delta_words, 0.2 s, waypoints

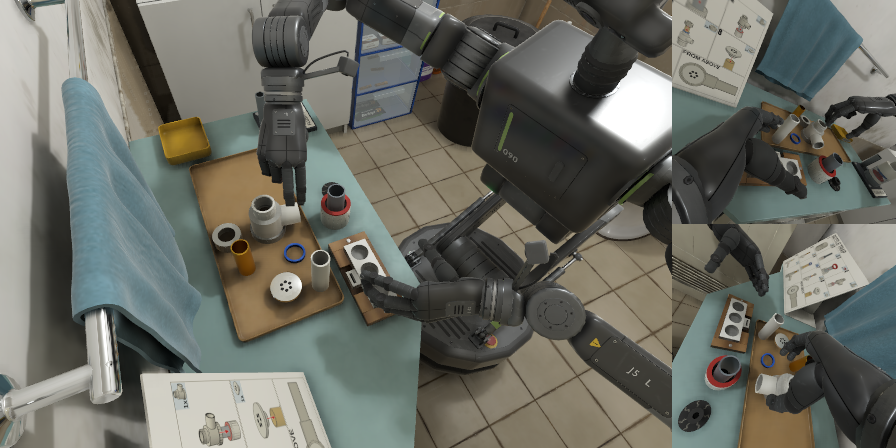R -52 496 433, 0 100 0, 3 0 -100, 66, tips 15 6 124, 24 87 125, 6 87 125, -10 39 64, -22 40 58. L 117 518 287, -52 34 78, 83 0 55, 96, tips 15 12 123, 21 -106 124, 4 -106 125, -13 -107 122, -28 -104 102. Base. Camera 1392, 3 82 57, 100 -4 0

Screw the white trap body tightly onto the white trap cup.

R left 51 down 9 near 12 tipaway 0 open 1t500501500i500500500m500500500r500500501l501500501 L right 0 B500500500
